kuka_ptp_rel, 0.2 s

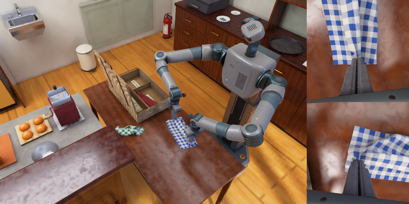R joints 79 41 -97 116 76 -81 87, 520 -185 68, -1 0 -100, 20 98 0, 2. L joints 89 24 -111 104 -94 63 -21, 552 54 61, -2 -11 -99, -98 19 0, 2. Torso joints 786. Base. Camera 1289 669 1403, -39 -58 -71, -82 57 -1

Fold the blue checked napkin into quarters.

R: PTP_REL {A1 -0.93, A2 -0.53, A3 -0.16, A4 -2.23, A5 -0.88, A6 0.94, A7 -1.09}
R: GRIP(2.7)
L: PTP_REL {A1 -0.53, A2 -1.40, A3 -0.56, A4 -2.16, A5 -0.23, A6 0.36, A7 -0.87}
L: GRIP(2.8)
